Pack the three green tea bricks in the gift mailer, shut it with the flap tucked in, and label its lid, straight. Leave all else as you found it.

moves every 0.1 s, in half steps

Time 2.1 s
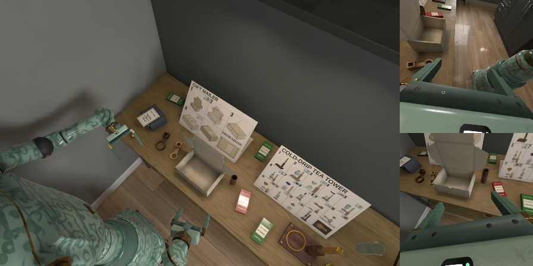C563 R490763290529558576596487474110e466704182 L410771363555555437424502435110e326728352

hold
L500498500
L506496504503500497500
L516492509511500494500
L526486514517500489500e505494507
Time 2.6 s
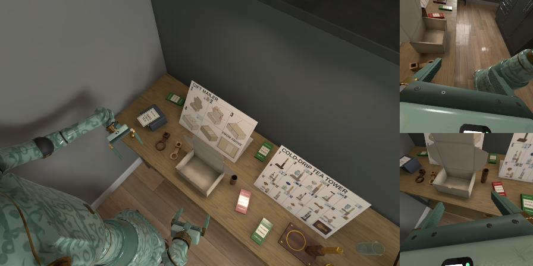C563 R490764290529558576596487474110e466704182 L411770364556556439424506436110e326728352

L537478518522502485500e507492512
L544472526529502481500e509490514
L555464533538502475500e511490513
L565452537544504470500e515486516
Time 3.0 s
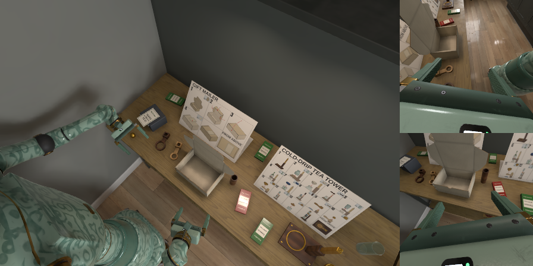C563 R490764290529558576596487474110e466704182 L421764370563560451425530441110e328726355

L572440539551504466500e515486518
L578424543560504460500e515482518
L583406546569506455500e518480519
L586386542576508452500e519478523
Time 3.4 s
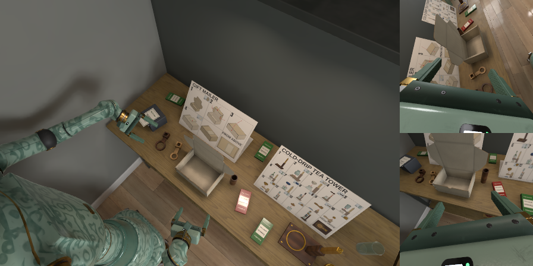C563 R490764290529558576596487474110e466703182 L438748380578557474438571468110e332722359

L586366536583508447500e520476525
L583344528590506445500e520470525
L575332519597506444500e523466526
L567324513605504443500e526460529
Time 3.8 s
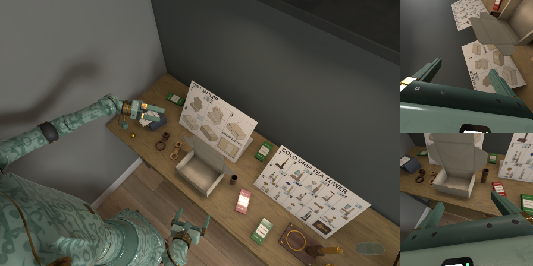C563 R490764290529558576596487474110e466704182 L456717386595532498470591528110e337715365

L559328508610500446500e527450532
L548336503614498451500e529440536
L538346494619498453500e529432536
L527352475624500453500
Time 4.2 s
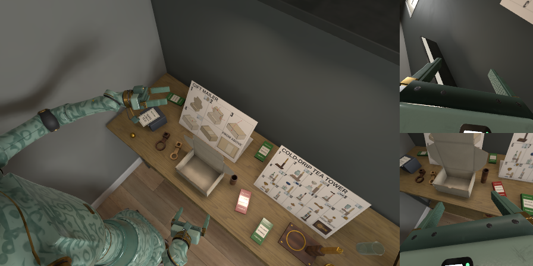C563 R490764290529558576596487474110e466704182 L468681387599491508497541591110e344702373

L512362453625502453500
L498378432630506453500
L487402415631510455500
L477432404633516456500
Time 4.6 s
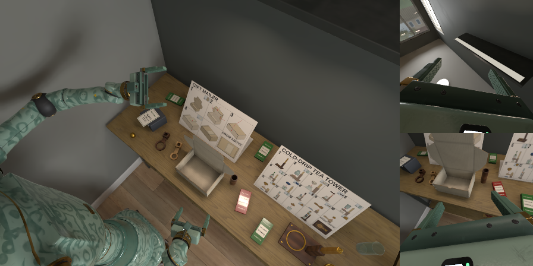C563 R490764290529558576596487474110e466704182 L469655373591464479499448585110e348684379

L469466401639520460500e506400517
L464498415639522465500e500390513
L459522443632522471500e500398506
L456540469628524477500e496406500
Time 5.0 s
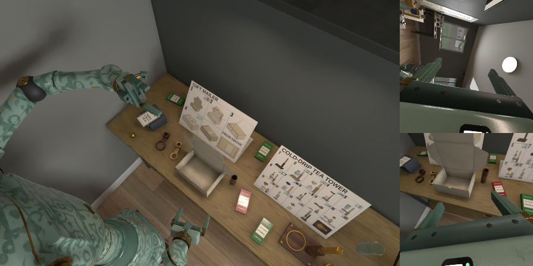C563 R490764290529558576596487474110e466704182 L462653356577489437486401500110e348663382

L451550499620526485500e490408495
L447554529612528492500e488410490
L442548552602526498500e484416487
L438538568591524504500e482426486
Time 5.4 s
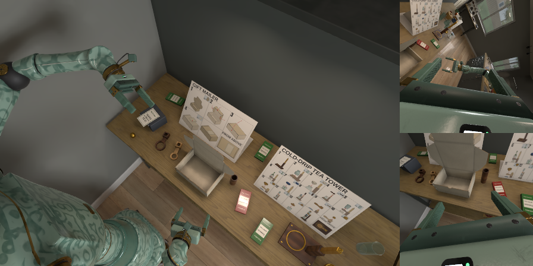C563 R490764290529558576596487474110e466704182 L450664360564541435472434430110e345645380

L434526580583524509500e480432482
L435514582573520513500e482438481
L437506582561516515500e482446481
L437498577553512516500
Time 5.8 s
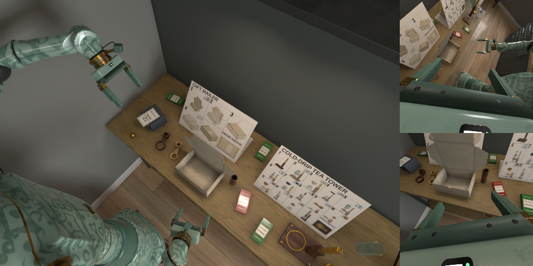C563 R490764290529558576596487474110e466704182 L436668377550576459463476410110e340632377

L443492569544510515500
L452488559535508514500
L460488547526504514500
L470490533519502510500
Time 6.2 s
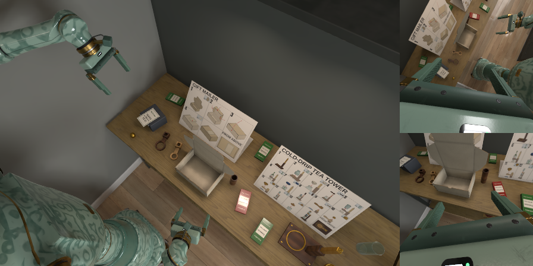C563 R490764290529558576596487474110e466704182 L425666390539589478459496409110e337625374

L482492520513502506500
hold
hold
L500500500
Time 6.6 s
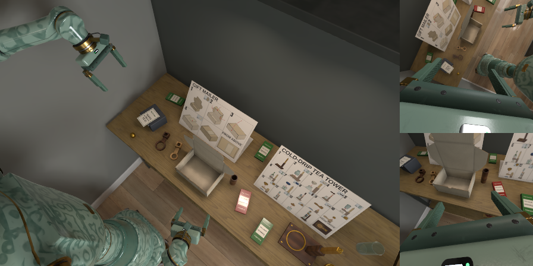C563 R490764290529558576596487474110e466704182 L422665393537591483458500409110e336624373

hold
hold
R498496501
R501492508504500500500
R505486519510500503500
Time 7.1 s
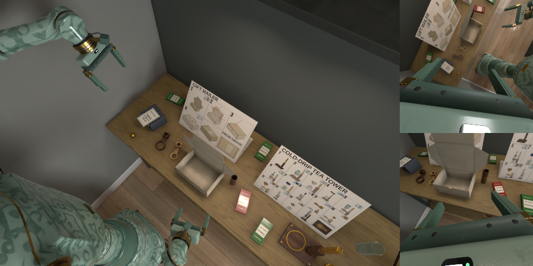C563 R490763290529557577596488474110e466704182 L422665393537591483458500409110e336624373

R506478532516500503500e508508514
R505470543520500503500e511508519
R505460554526498505500e511512524
R503450565531494508500e514514531
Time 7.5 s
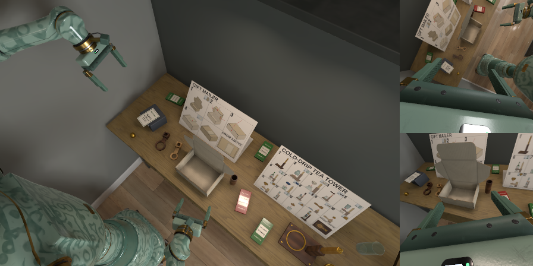C563 R492757300527546585596495473110e468706186 L422665393537591483458500409110e336624373

R497442572532490511500e516514537
R491434578533486513500e520514542
R484428583535480513500e523512551
R474424585533474513500
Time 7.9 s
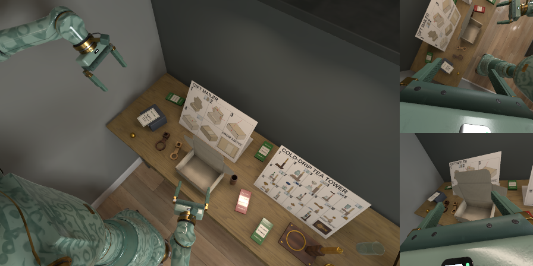C563 R490743317514525596598509483110e472709195 L422665393537591483458500409110e336624373

R463422584528468517500
R456424581522462518500e534496566
R450426577512458515500e536488572
R443436571503456514500e537478576
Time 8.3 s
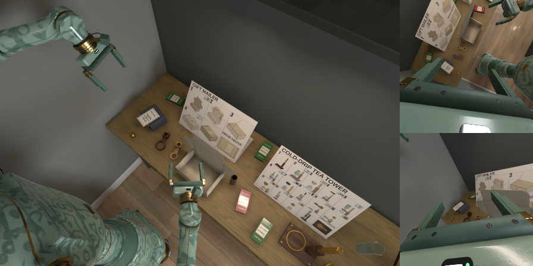C563 R480727335485510598597523512110e479708210 L422665393537591483458500409110e336624373

R443446560492454512500e538468578
R447454552481454507500e536458578
R459466543469460503500e536448578
R472476534460468496500e532438573
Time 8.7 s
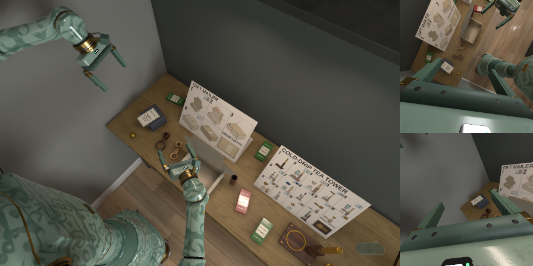C563 R470717347454520587587532538110e486700227 L422665393537591483458500409110e336624373

R490484525452478490500e529430570
R511484517446490488500e524422564
R530482510444502483500e518418559
R549476505445512478500e513412551
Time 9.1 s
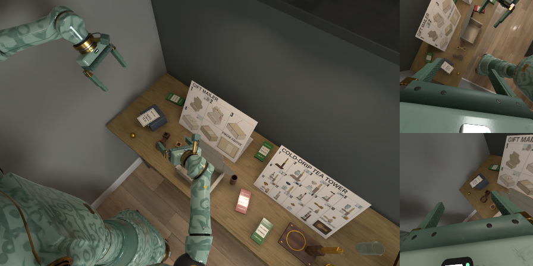C563 R471714351451554568586539532110e491684242 L422665393537591483458500409110e336624373

R564470499448524477500e508412544
R574460493452532475500e502414540
R581448489458540473500e497418533
R578442486467544474500
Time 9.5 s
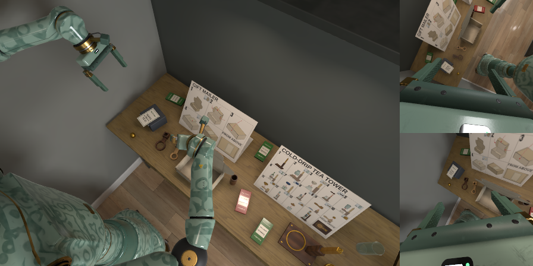C563 R488705350477583552596528498110e491666250 L422665393537591483458500409110e336624373

R575436483474544476500
R569434480479544478500
R561436479484540480500
R551442481489536483500
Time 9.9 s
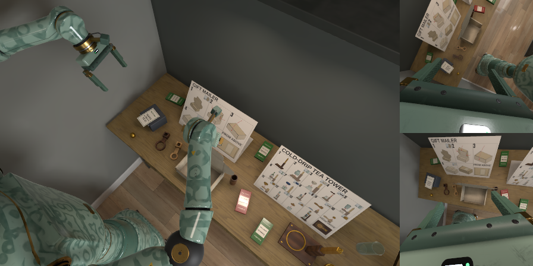C563 R503691346507591540593509463110e489651253 L422665393537591483458500409110e336624373

R539452483494530485500
R525466486496520491500
R514478492498512494500
R505490496
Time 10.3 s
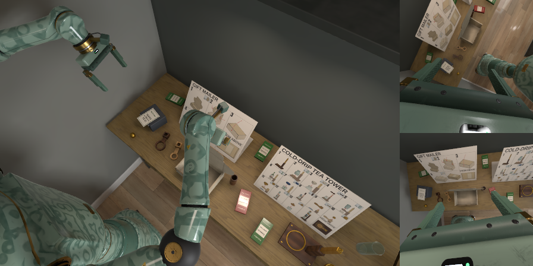C563 R510683343521591535585501448110e488645254 L422665393537591483458500409110e336624373

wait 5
R497498499
hold
hold
hold
B501500500
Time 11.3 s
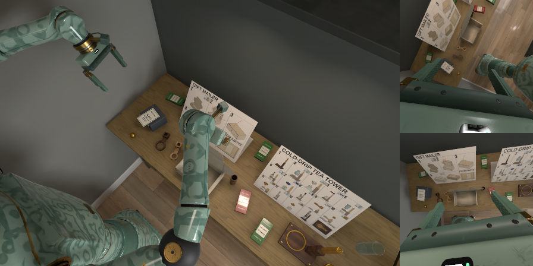C563 R510683343521591535585500447110e488645254 L422665393537591483458500409110e336624373

B503499499
B506498498
B509497498
B512496497
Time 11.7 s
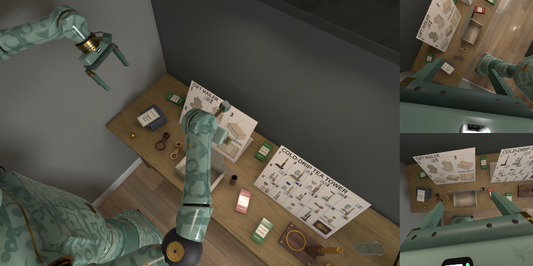C563 R512682344521591535585500447110e490645254 L425665394537591483458500409110e339624375

B514496496
B517495496
B519494495
B521494494
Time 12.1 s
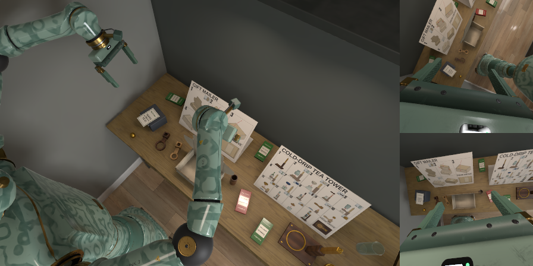C563 R519683346522591534584500446110e496645257 L433665397537591482456500410110e347624379

B522493494
B524492494
B525493494
B525493493
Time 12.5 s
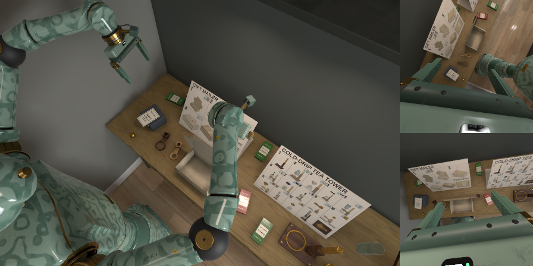C563 R530683349522591534583500444110e505645260 L445665401536591482455500411110e358624385

B525492493
B525492494
B524492494
B523493494
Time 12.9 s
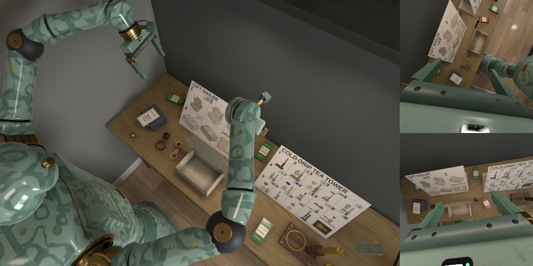C563 R543683352523591533582500443110e517645264 L459665406536591481453500412110e373624392

B523493494
B521494494
B519494495
B517495496
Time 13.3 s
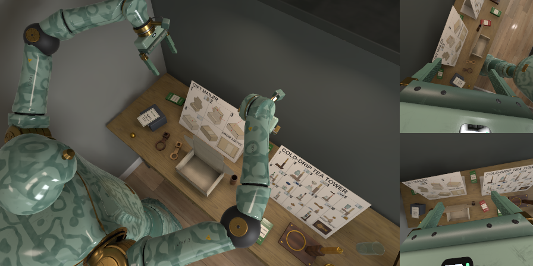C563 R551683354523591533581500441110e523645266 L468665409535591480451500413110e380624396

B514496496
B512496496
B509497498
B506498499
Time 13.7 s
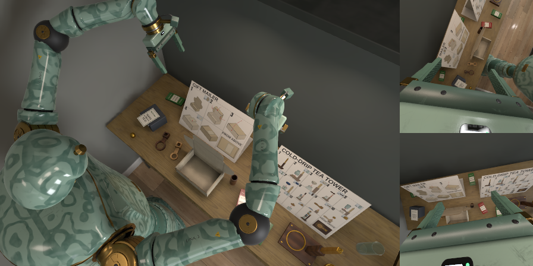C563 R557683355524591533580500441110e528645267 L474665411535591480451500413110e386624399

hold
hold
hold
hold
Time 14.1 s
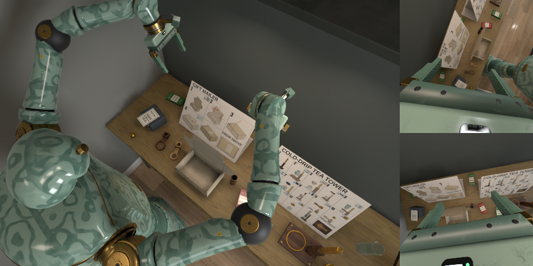C563 R558683355524591533580500441110e528645267 L474665411535591480450500413110e387624399

hold
hold
R499502498 L499502498
R497506499e500508500 L497506499e500512504
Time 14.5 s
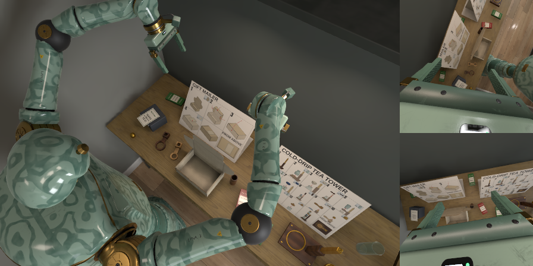C563 R558683355524591533580500441110e528645267 L475666411535591480451500413110e387624399

R498514501e501516502 L498514501e500524506
R500522500e503522501 L500522500e500532506
R500528500e502530499 L500528500e501538508
R500536500e504538500 L500534500e499544509
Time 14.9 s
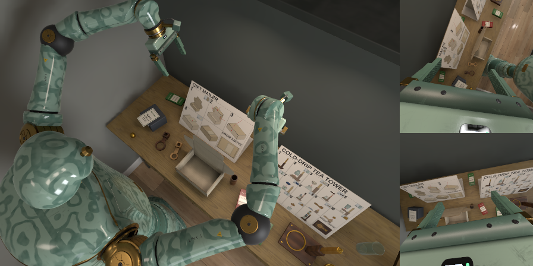C563 R558688355524591533580500441110e529650267 L475670411535591480450500413110e387630401

R500540500e504542500 L500542500e500548511
R499546498e506544498 L499548498e500550511
R499552498e507548497 L499552498e498554511
R500550500e506548500 L500550500e500554511
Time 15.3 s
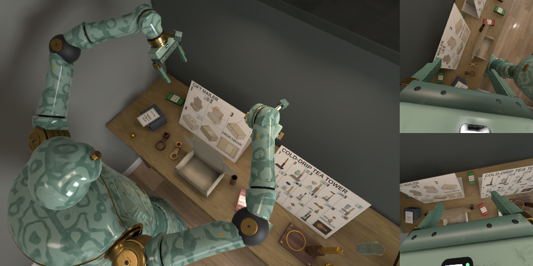C563 R558698355524591533580500441110e530659267 L475681411535591480451500413110e387641403

R500546500e506546500 L500548500e500552511
R500542500e506544500 L499542498e501548508
R499540498e506544500 L497540499e501548508
R499544498e508546499 L498544501e500550511
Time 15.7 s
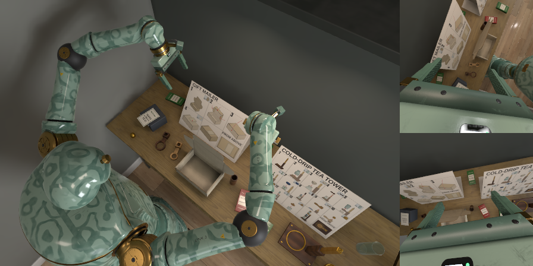C563 R558708355524591533580500441110e532669267 L475691412535591480450500413110e386652405

R500542500e507544502 L500542500e502548510
R500542500e507544502 L500542500e502548510
R499544498e509546501 L499544498e502550510
R499544498e509546501 L499544498498500501500e502550510
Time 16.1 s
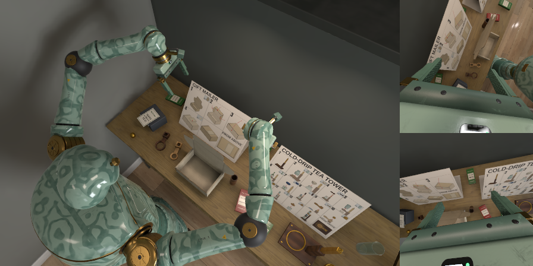C563 R558718355524591533580500441110e534679266 L475701412535591480450500413110e386663408

R499546498e509546501 L500544500e502550512
R500544500498500501500e509544501 L500542500e500546511
R498540501e510542503 L499540498e500544511
R498536501e509540501 L497538499e500544511
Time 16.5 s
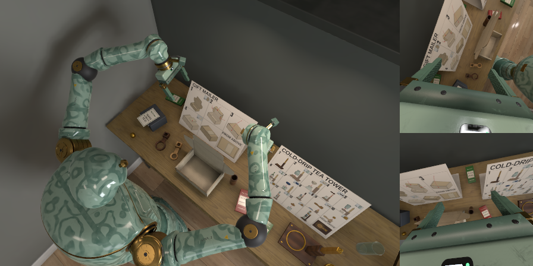C563 R558728355524592532580500441110e536689267 L475710412535591479451499413110e386674410

R499540498e510544498 L498542501e500548511
R499544498e512548498 L500544500e500550513
R500546500e512548498 L499544498e500550513
R500546500e513546500 L499544498e501550515
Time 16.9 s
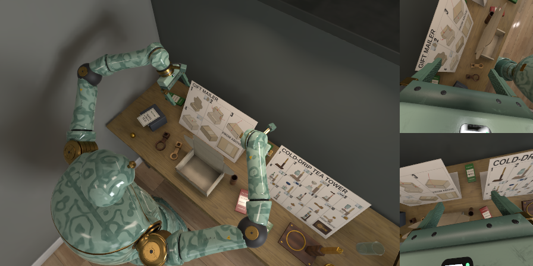C563 R558739355524592532580500441110e539702266 L475721412535591479451499413110e386687413

R500538500e511540500 L498538501e502546512
R499538498e512542498 L500538500e502546512
R499542498e513548500 L499542498e501550515
R500538500e511542500 L499538498e500546513
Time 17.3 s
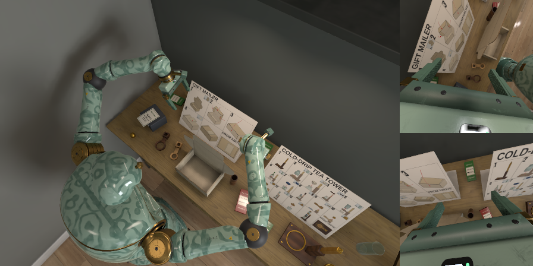C563 R558747355524592532580500441110e541709266 L475729412535591479451499413110e386695416

R498536501e511540500 L498536501e502544512
R497540499e513546500 L497542499e503550514
R499544498e515548499 L499544498e502552516
R499540498e513544500 L499538498e503548514
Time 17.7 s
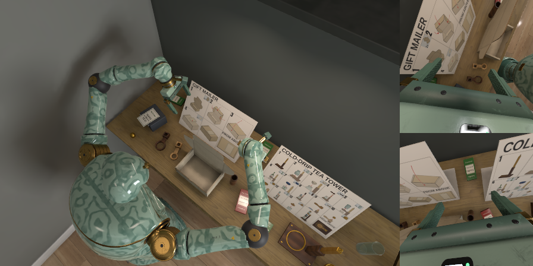C563 R558756355523592532580500441110e543719266 L475738412535591479451499413110e386706419

R499538498e513544500 L497538499e503548514
R499540498e515548499 L497540499e504552516
R500542500e515550501 L499542498e504554516
R498534501e513546501 L499536498e504552516
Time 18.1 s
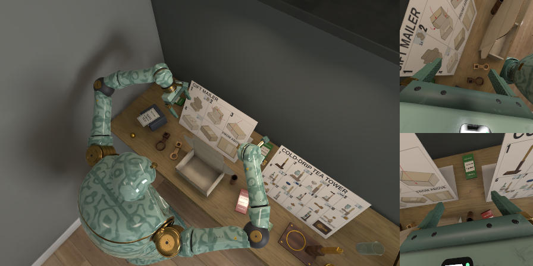C563 R558765355524592532580500441110e546729267 L475747412535591479451499413110e386717422

R497528497e513540500 L497530499e505546513
R497520497502500499500e510532498 L497520497e504538511
R499516498e508524499 L497514497502500499500e504530509
R499506498e504512500 L497508499e503518507
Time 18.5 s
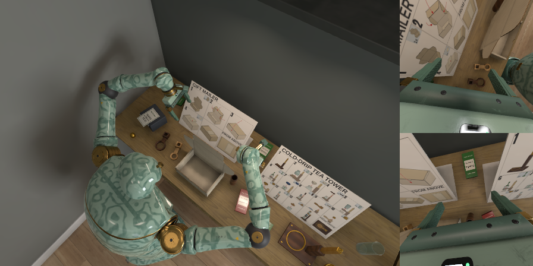C563 R558770355524591533580501441110e549736266 L475752412535591480451500413110e387725425

L497502497
R497498499
hold
hold
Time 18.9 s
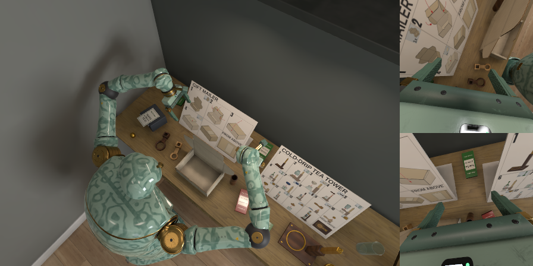C563 R558770355524591533580501441110e549736266 L474752411535591480451500413110e387726425

hold
R491488486501500497487 L490510525
R487480477503502497482 L480522550500500500494
R502496495 L473532570
